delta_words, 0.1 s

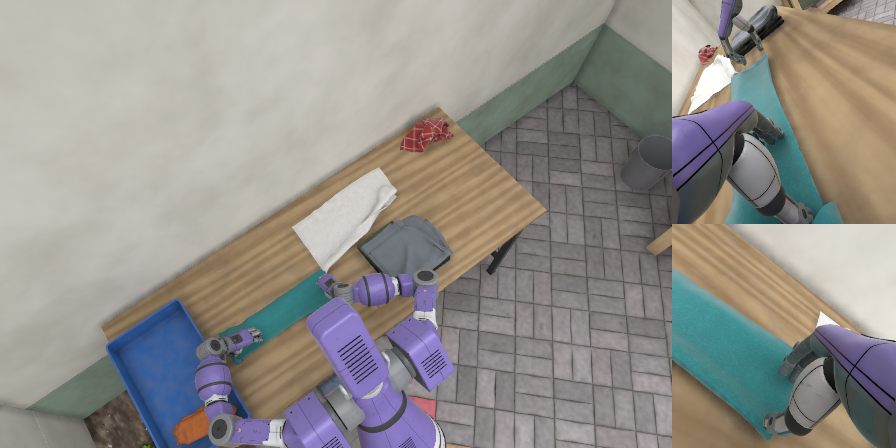R -125 1932 620, 0 100 -1, -59 1 81, 47, tips 15 16 124, 21 78 126, 4 78 126, -13 78 122. L -428 1956 414, 0 100 0, -80 0 -60, 92, tips 18 4 123, 21 -101 126, 4 -103 126, -13 -104 122. Base. Camera 1983, -4 90 43, 100 5 0

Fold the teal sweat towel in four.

R left 2 down 5 near 16 tipaway 0 open 1t500500500i500500500m500500500r500500500 L up 1 tipaway 0 open 1t500501500i500499500m500500500r500500500 B500500500
